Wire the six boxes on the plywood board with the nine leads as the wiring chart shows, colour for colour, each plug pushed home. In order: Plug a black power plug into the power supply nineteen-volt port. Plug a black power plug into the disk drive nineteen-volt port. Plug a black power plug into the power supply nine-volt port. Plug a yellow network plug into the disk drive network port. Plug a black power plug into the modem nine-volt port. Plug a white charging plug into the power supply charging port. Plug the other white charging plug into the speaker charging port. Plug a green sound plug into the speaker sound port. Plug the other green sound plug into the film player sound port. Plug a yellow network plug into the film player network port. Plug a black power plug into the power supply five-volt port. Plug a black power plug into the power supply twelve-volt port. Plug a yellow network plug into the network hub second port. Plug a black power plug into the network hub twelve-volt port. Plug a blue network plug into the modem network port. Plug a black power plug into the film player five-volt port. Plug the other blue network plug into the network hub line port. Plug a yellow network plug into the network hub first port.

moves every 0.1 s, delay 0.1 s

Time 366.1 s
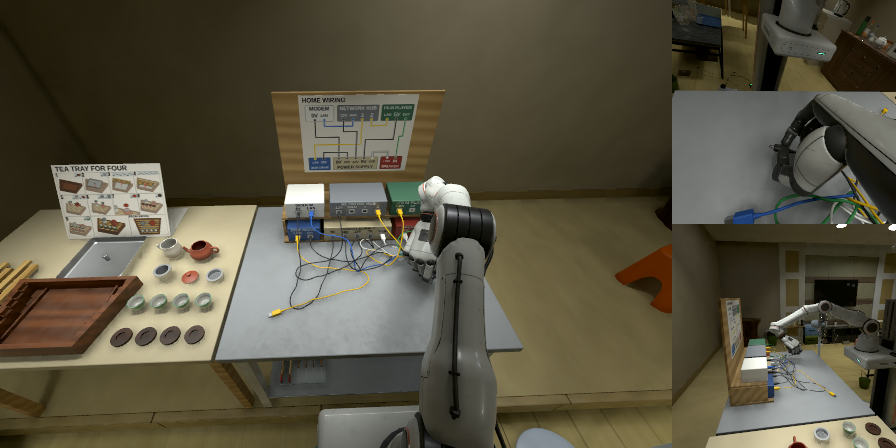C542 R581683391526596486451501413000t524552654i526580657m509563589r486560580l469559572e557584338 E498542

R494472511499481499500
R493476515499481499500
R493481516499482499500
R492485518500482499500
R492488519500481499500
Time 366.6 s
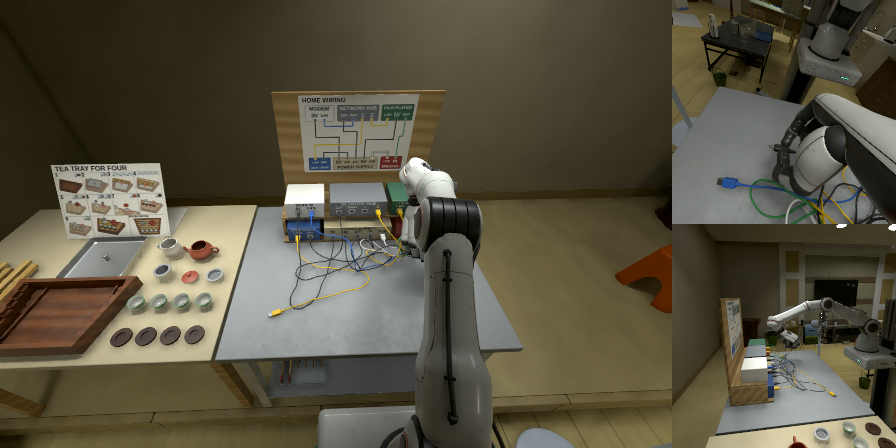C542 R579672399529595495481501402000t524552654i526580657m509564589r485561579l469559572e550581338 E498542

R494490519500481499500
R496493519500481499500
R497494518500481499500
R497495516500482499500
R497495516501481499500
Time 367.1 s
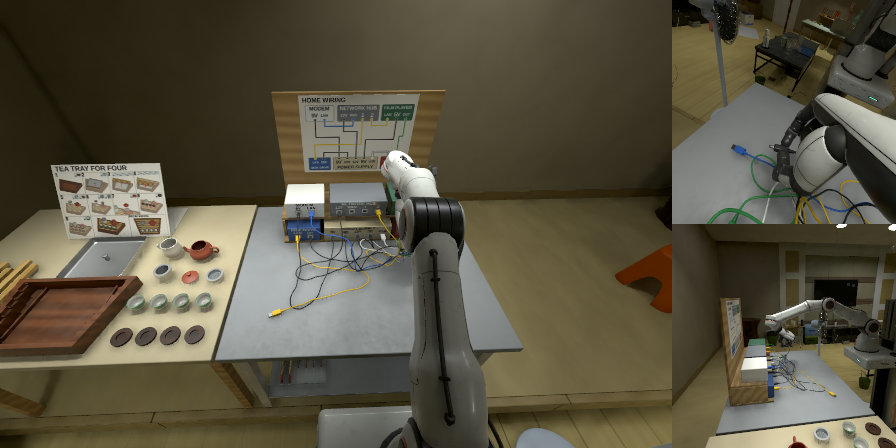C542 R576668411530595506520500402000t524552654i526580657m509564589r485561579l469559572e543581339 E498542

R498496515501481500500
R499496514501481500500
R499497512501482500500
R499497511501482500500
R500497510501482500500
